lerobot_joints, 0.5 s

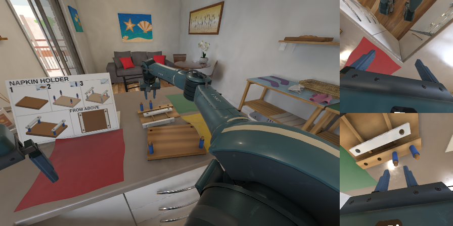R joints 95 45 -90 40 -100 77 -151, 638 -517 1006, 28 -18 -94, 55 84 0, 38. L joints 108 23 -81 109 111 -100 89, 351 40 1104, 0 0 -100, 0 100 0, 110. Torso joints 386. Base. Head -49 33. Camera 88 -67 1335, 55 -64 -54, -76 -65 0
{"right_j1.pos": 94.5, "right_j2.pos": 44.9, "right_j3.pos": -90.3, "right_j4.pos": 40.2, "right_j5.pos": -99.6, "right_j6.pos": 77.0, "right_j7.pos": -150.9, "right_grip.pos": 35, "left_j1.pos": 108.2, "left_j2.pos": 23.4, "left_j3.pos": -80.7, "left_j4.pos": 109.2, "left_j5.pos": 111.5, "left_j6.pos": -99.5, "left_j7.pos": 89.1, "left_grip.pos": 100, "t1.pos": 386.1, "forward.pos": 0.0, "left.pos": 0.0, "turn_left.pos": 0.0, "pan.pos": -49.1, "tilt.pos": 32.6}

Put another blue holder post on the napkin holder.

{"right_j1.pos": 92.5, "right_j2.pos": 45.2, "right_j3.pos": -90.4, "right_j4.pos": 40.9, "right_j5.pos": -99.7, "right_j6.pos": 74.8, "right_j7.pos": -150.2, "right_grip.pos": 25, "left_j1.pos": 108.1, "left_j2.pos": 23.4, "left_j3.pos": -80.7, "left_j4.pos": 109.2, "left_j5.pos": 111.5, "left_j6.pos": -99.5, "left_j7.pos": 89.1, "left_grip.pos": 100, "t1.pos": 386.1, "forward.pos": 0.0, "left.pos": 0.0, "turn_left.pos": 0.0, "pan.pos": -49.1, "tilt.pos": 32.6}
